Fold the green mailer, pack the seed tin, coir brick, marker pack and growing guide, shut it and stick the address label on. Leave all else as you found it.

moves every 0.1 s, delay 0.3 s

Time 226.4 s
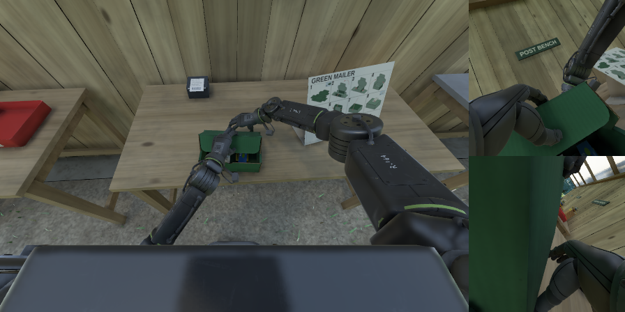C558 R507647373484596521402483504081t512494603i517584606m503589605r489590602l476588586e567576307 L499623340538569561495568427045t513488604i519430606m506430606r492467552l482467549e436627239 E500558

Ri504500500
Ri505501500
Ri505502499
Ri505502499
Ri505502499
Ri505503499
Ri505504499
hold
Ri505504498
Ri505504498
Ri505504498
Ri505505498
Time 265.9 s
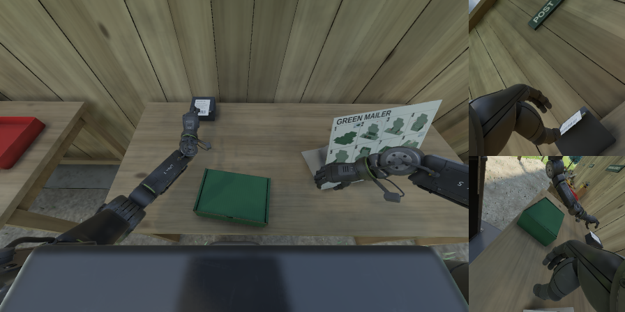C558 R576630299508600498403508524036t512515604i518563605m503563605r489564602l477565592e629554238 L458636385501553585499585447036t512485604i520437605m505437605r492467556l482467550e424615271 E500558

L499511506t500497500i500502500m500502500
L499522514t500495500i500505500m500505500
L500526522t500495500
L500522527t500495500i500504500m500505500
L500513529t500496500i500504500m500505500
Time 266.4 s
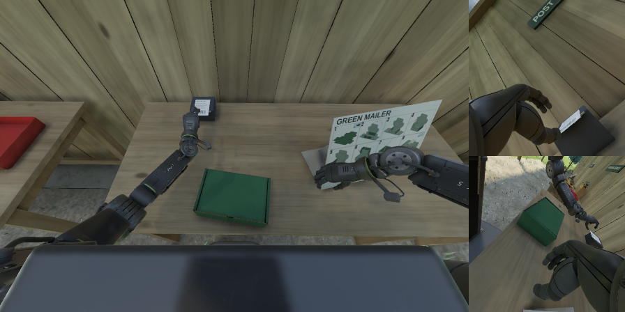C558 R576630299508600498403508524036t512515604i518563605m503563605r489564602l477565592e629554238 L458638386501553585499585447034t512484605i520438605m505437605r492467556l482467550e425615271 E500558

L499506528t500496500i500504500m500505500
L499501519t500496500i500504500m500505500
L499499510t500496500i500504500m500505500
Lt500496500i500504500m500505500
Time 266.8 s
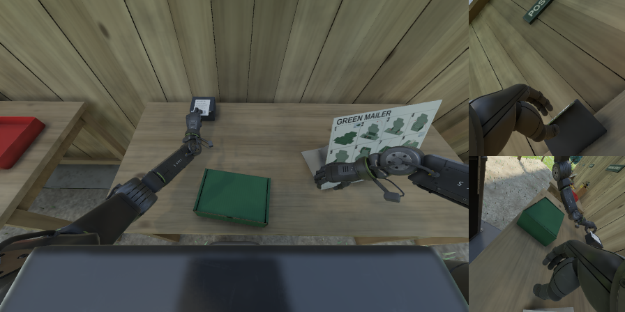C558 R576630299508600498403508524036t512515604i518563605m503563605r489564602l477565592e629554238 L458645395501552585499585448022t513479605i520443605m505444605r492467556l482467550e432610281 E500558

Lt500495500i500505500m500505500
Lt500495500i500505500m500505500
Lt500495500i500505500m500505500
Lt500495500i500505500m500505500
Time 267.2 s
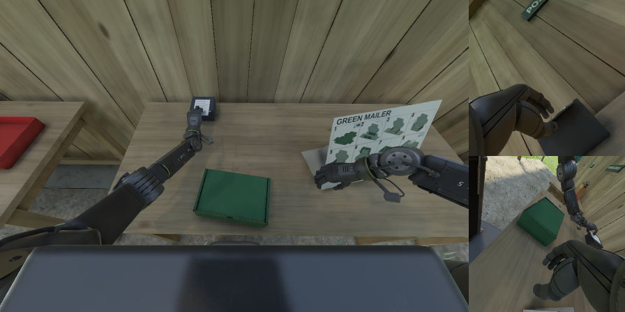C558 R576630299508600498403508524036t512515604i518563605m503563605r489564602l477565592e629554238 L458645399501553585499585447012t513474605i520448605m505450605r492467556l482467550e436606287 E500558

Lt500495500i500505500m500505500
Lt500494500i500505500m500500499
Lt501492498i499503499m500504498
Lt502479490i497509495m499511494r500500498l501500498
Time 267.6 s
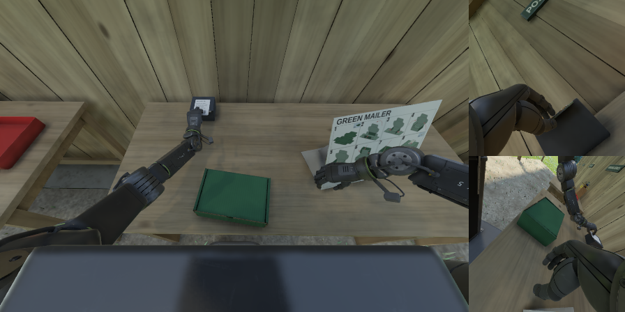C558 R576630299508600498403508524036t512515604i518563605m503563605r489564602l477565592e629554238 L458645399501553585499585447002t513469605i520454606m505455606r492467556l482467550e437606287 E500558

Lt504468481i496516491m498517490
Lt505467479i496518490m497519488r500500497
Lt504469481l501500498
Lt505471482r500500497
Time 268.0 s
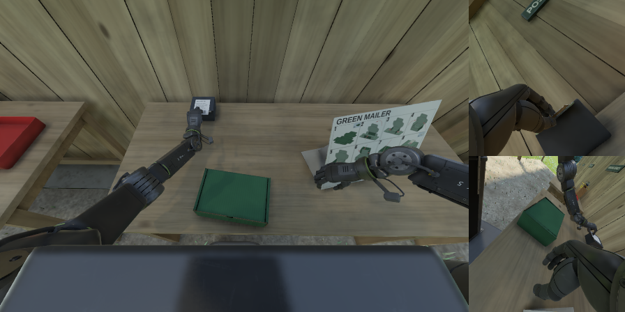C558 R576630299508600498403508524036t512515604i518563605m503563605r489564602l477565592e629554238 L458645399501552585499585448000t513465604i519455605m506455605r492467555l482467549e436606288 E500558

Ll501500498
L499501499r500500498l500500498
L499498499r500500498l500500498
L499495499
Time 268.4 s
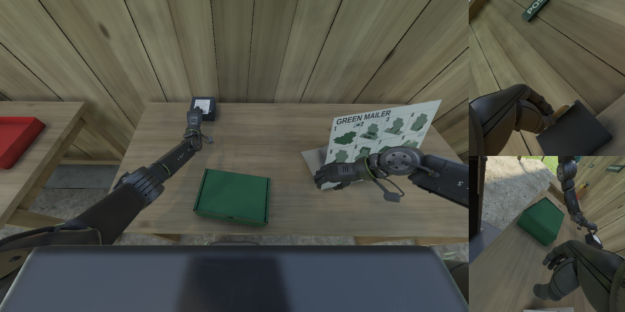C558 R576630299508600498403508524036t512515604i518563605m503563605r489564602l477565592e629554238 L458644400501552585499585448000t513464603i519456605m506455605r492467553l483467547e436606288 E500558

L499492498r500500498l500499498
L499490498
L499488497
L499485496
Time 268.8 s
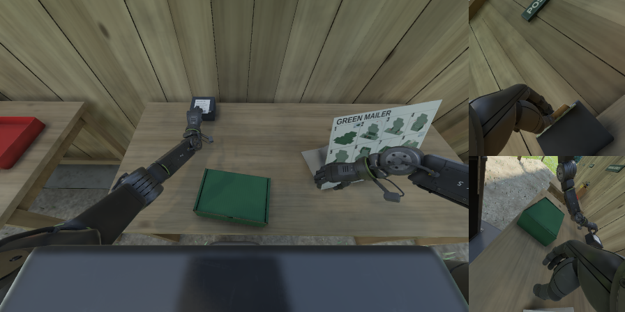C558 R576630299508600498403508524036t512515604i518563605m503563605r489564602l477565592e629554238 L458643399501552585499585448000t513464603i519456605m506456605r492467550l482467545e436606287 E500558

L499482495t504472483r500499499l500499499
L499479496
L499477497
L498480497
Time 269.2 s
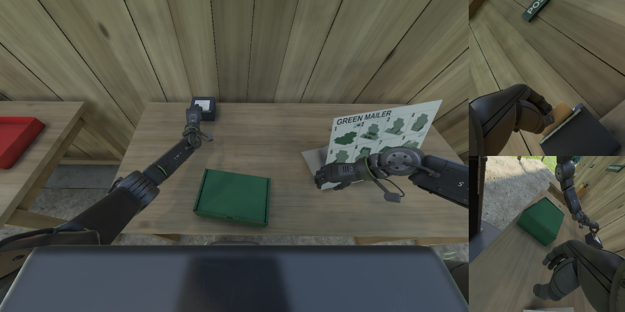C558 R576630299508600498403508524036t512515604i518563605m503563605r489564602l477565592e629554238 L458640399500553585499585447000t513463603i519456605m506456605r492467549l482466544e433607285 E500558

L498486497t504473484r500499499
hold
hold
hold
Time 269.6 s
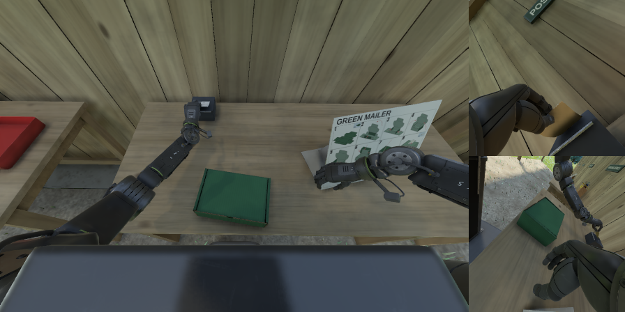C558 R576630299508600498403508524036t512515604i518563605m503563605r489564602l477565592e629554238 L458633398500553585499585447000t513463603i519456605m506456605r492466548l482465543e430609282 E500558

Lr499499500
L500497499
L500484495
L500469489
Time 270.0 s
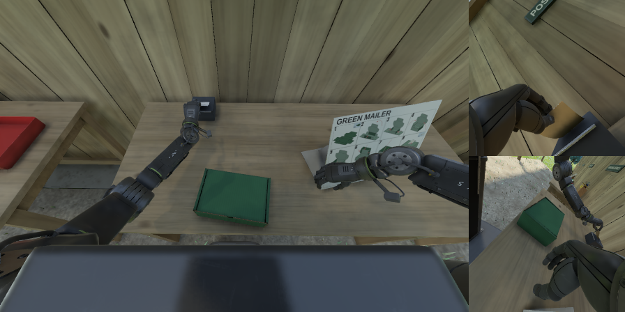C558 R576630299508600498403508524036t512515604i518563605m503563605r489564602l477565592e629554238 L458633398501553585499585447000t513463603i519456605m506456605r492465547l482465543e429610281 E500558

L501457483
L505454477
L517459465501501500500
L530468454502502500500
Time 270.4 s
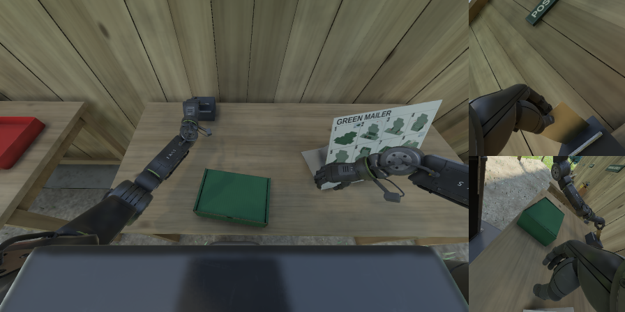C558 R576630299508600498403508524036t512515604i518563605m503563605r489564602l477565592e629554238 L458627396501553585499585447000t513463603i519456605m506456605r491465547l482465543e429611280 E500558

L541477444502503500500t503474485r500499500e496514472
L547484439503503500500e502516471
L550487437503503500500e507516470
L551489437503503499500e513516470
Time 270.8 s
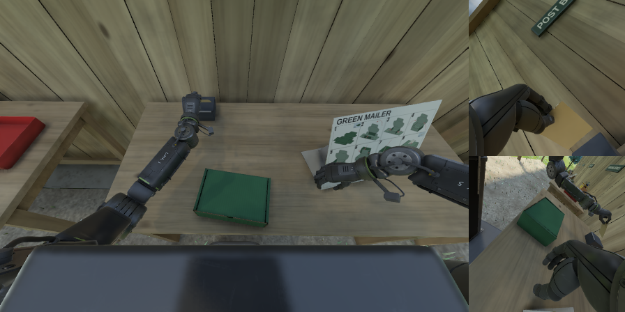C558 R576630299508600498403508524036t512515604i518563605m503563605r489564602l477565592e629554238 L464615386501552585499585448000t513463603i519456605m506456605r491465547l482465543e425614272 E500558

L551489437503503499500e517515471
L551490438503503499500
L551489438503503500500
L548490441503503500500
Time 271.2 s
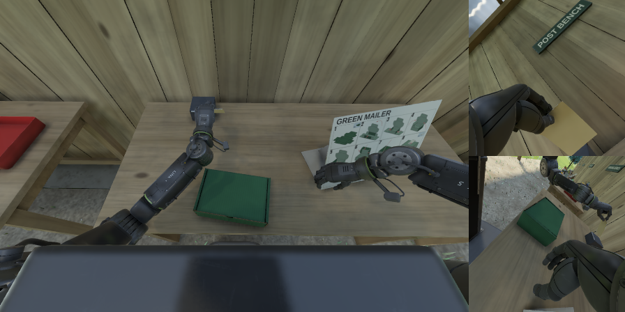C558 R576630299508600498403508524036t512515604i518563605m503563605r489564602l477565592e629554238 L478611368504550586497586450000t513463603i519456605m506456605r491464547l482465543e426619262 E500558

L535492456
hold
hold
hold
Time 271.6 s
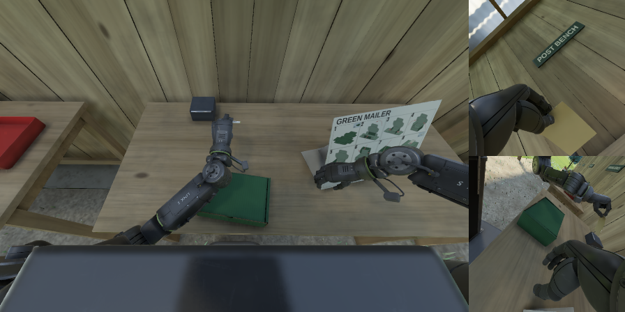C558 R576630299508600498403508524036t512515604i518563605m503563605r489564602l477565592e629554238 L495607349507548587496588452000t513463603i519456605m506456605r491464547l482465543e433624253 E500558

hold
hold
Li496518490m498518488 B496500499
B486501497
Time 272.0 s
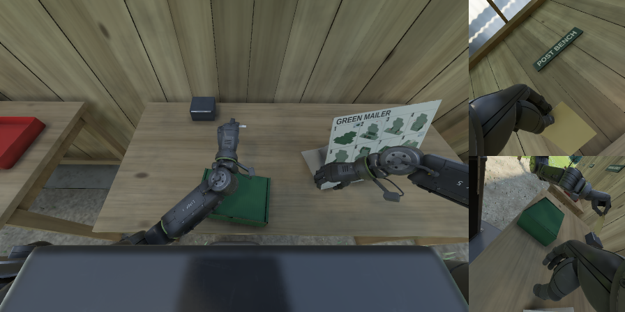C558 R576630299508600498403508524036t512515604i518563605m503563605r489564602l477565592e629554239 L500606343508547588496588453000t513463603i519456605m506456605r491464547l482465543e436625250 E500558

R499499498 B472502494
B458504491
B446505489
B439505487
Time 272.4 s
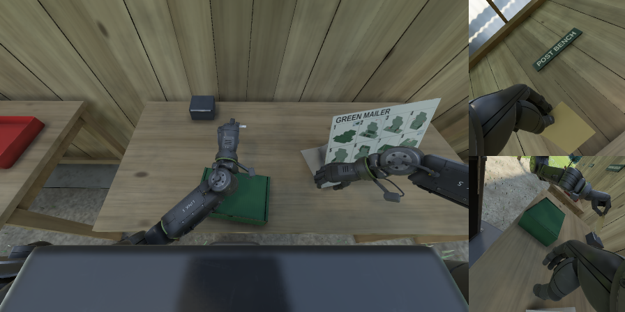C558 R576630299508600497403508524036t512515604i518563605m503563605r489564602l477565592e628554237 L500607342508547588496588453000t513463603i519456605m505457605r491464547l482465543e436625248 E500558

B436505487
B439505487
B445505488
B455504490
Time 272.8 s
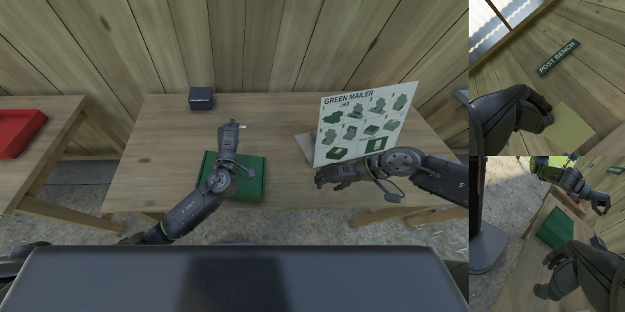C558 R576629299508600498403508525036t512515604i518563605m503563605r489564602l477565592e629554242 L500606342508547588496588454000t513463603i520456605m505457605r491464547l482465543e436625253 E500558

Lt503475486 B467503493
L499501502 B482501496
hold
hold
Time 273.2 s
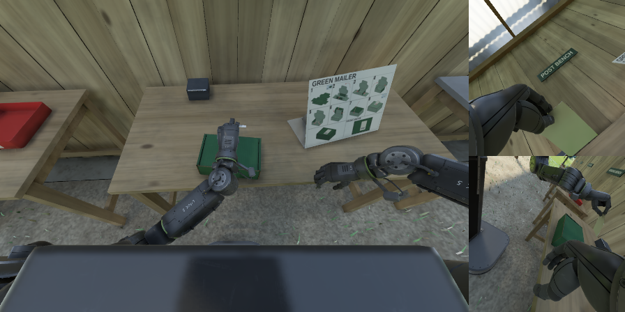C558 R576630300508600498403508524036t512515604i518563605m503563605r489564602l477565592e629554240 L500606344508547588496588454000t513463603i520456605m505457605r491464547l482465543e436625251 E500558

hold
hold
hold
hold
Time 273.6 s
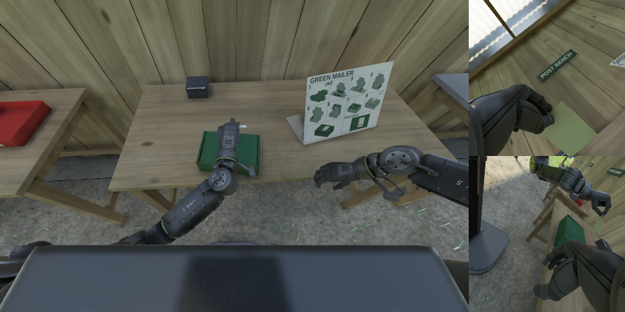C558 R576630299508600498403508524036t512515604i518563605m503563605r489564602l477565592e628554238 L500606343508547588496588453000t513463603i520456605m505457605r491464547l482465543e436625250 E500558

hold
hold
hold
hold
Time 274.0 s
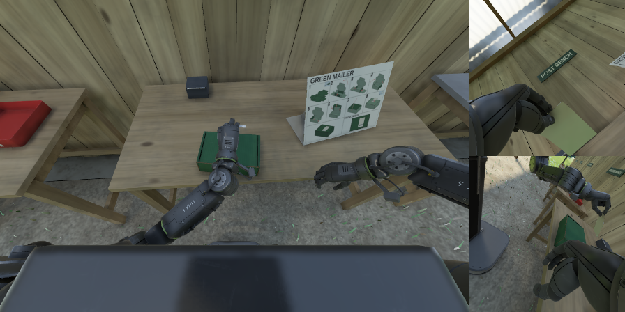C558 R576630299508600498403508524036t512515604i518563605m503563605r489564602l477565592e629554239 L500606343508547588496588453000t513463603i520456605m505457605r491464547l482465543e436625250 E500558

hold
R496499501
R484498516501499502500 L499503499t501479490i496515492m499515490
R469497533501498504500 L499507500t501483492i497513493m499514491
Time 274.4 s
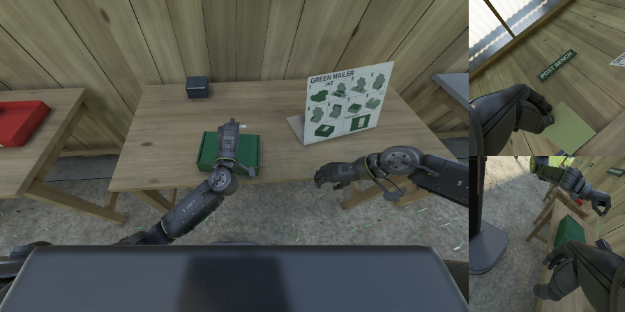C558 R576630299508600498403508524036t512515604i518563605m503563605r489564602l477565592e629554238 L500606343508547588496588453000t513463603i520456605m505457605r491464547l482465543e436625250 E500558

R457496547501497506500 L498510500t500485493i497512494m499513492
R451496553502496506500 L498511500t500486494i497511495m499512493
R449496554502496506500 L498511499t500487495m499511494
R449496553502496507500 L499511499t500487495i497508496
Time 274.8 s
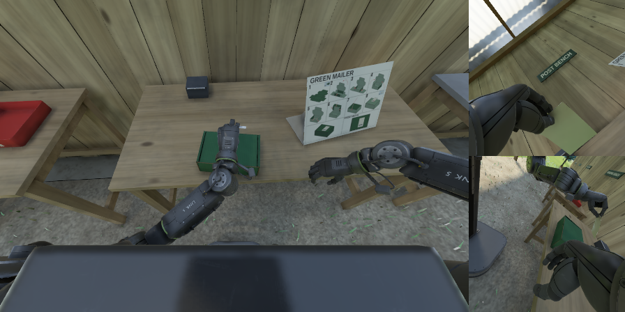C558 R571629306506600498403506523036t512515604i518563605m503563605r489564602l477565592e628554245 L500607343508547588496588453000t512464603i519457605m505457605r491464547l482465543e436625250 E500558

R449495553502497507500 L499511498m498510494
R449495554502497507500 L499511499t501487495
R449495554502497507500 L498511499
R449496554502497507500 L498512499
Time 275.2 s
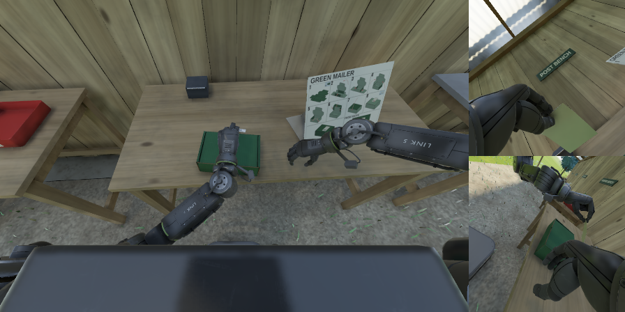C558 R555629323499600499402499519036t512515604i518563605m503563605r489564602l477565592e622553267 L500611343508547588496588453000t512465604i519458604m507457605r491464547l482465543e435625248 E500558

R449496554503496507500 L498511499
R452496551503497506500 L499510499
R465496536502498505500 L499507499
R480497520
